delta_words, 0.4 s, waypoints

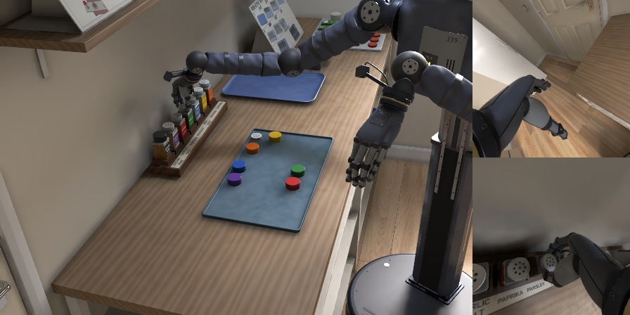R -245 886 1721, 0 100 0, -57 0 82, 36, tips 14 22 124, 25 73 125, 6 74 124, -10 43 56, -22 41 51. L 241 677 980, 0 100 0, 72 0 70, 96, tips 15 12 123, 21 -106 124, 4 -106 125, -13 -107 122, -28 -104 102. Base. Camera 1882, -4 54 84, 100 7 0

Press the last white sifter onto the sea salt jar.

R right 13 up 25 away 7 cw 3 open 14t501492500i499505500m500505501r500498505l501498505 L right 0
